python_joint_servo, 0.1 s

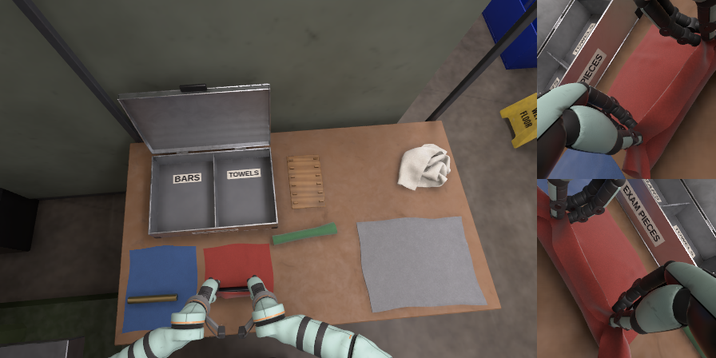R joints 99 45 -97 95 83 -60 83, 556 -66 908, -12 -4 -99, 95 28 -12, 0, tips 14 36 105, 18 47 105, 4 41 106. L joints 69 36 -54 93 76 -94 76, 560 61 908, -12 3 -99, -95 27 12, 0, tips 15 -39 104, 18 -52 104, 3 -42 106. Torso joints 237. Base. Camera 549 -97 1891, 34 -3 -94, -8 -100 0
right.servo_j([1.722, 0.790, -1.697, 1.661, 1.450, -1.055, 1.454])
right.gripper.move(0.000)
right.move_thumb(0.014, 0.036, 0.105)
right.move_index(0.018, 0.047, 0.105)
right.move_middle(0.004, 0.041, 0.106)
left.servo_j([1.202, 0.636, -0.944, 1.623, 1.328, -1.638, 1.335])
left.gripper.move(0.000)
left.move_thumb(0.015, -0.039, 0.104)
left.move_index(0.018, -0.052, 0.104)
left.move_middle(0.003, -0.042, 0.106)
torso.move(0.237)
base.move(0.000, 0.000, 0.000)

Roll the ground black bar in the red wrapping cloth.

right.servo_j([1.717, 0.748, -1.689, 1.545, 1.574, -1.060, 1.325])
right.move_thumb(0.013, 0.048, 0.101)
right.move_index(0.018, 0.042, 0.102)
right.move_middle(0.004, 0.036, 0.103)
left.servo_j([1.236, 0.599, -0.948, 1.511, 1.384, -1.648, 1.275])
left.move_thumb(0.014, -0.047, 0.100)
left.move_index(0.018, -0.049, 0.103)
left.move_middle(0.003, -0.039, 0.103)
